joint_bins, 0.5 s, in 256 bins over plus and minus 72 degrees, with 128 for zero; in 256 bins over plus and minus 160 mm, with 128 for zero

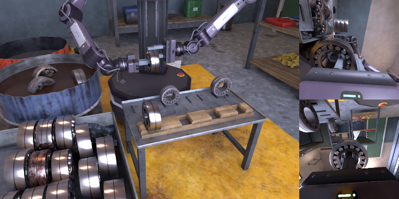R joints 28 27 -69 73 -65 45 -9, 255 61 480, -48 88 0, -88 -48 -1, 0. L joints -27 59 -47 115 9 35 -74, 257 57 522, 47 -88 -1, 1 0 100, 29. Torso joints 404. Base. Camera 1224 264 872, -83 -18 -52, -21 98 -1

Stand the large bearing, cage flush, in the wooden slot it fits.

132 132 126 125 124 134 124 0 128 128 128 128 128 128 128 1 128 128 128 128
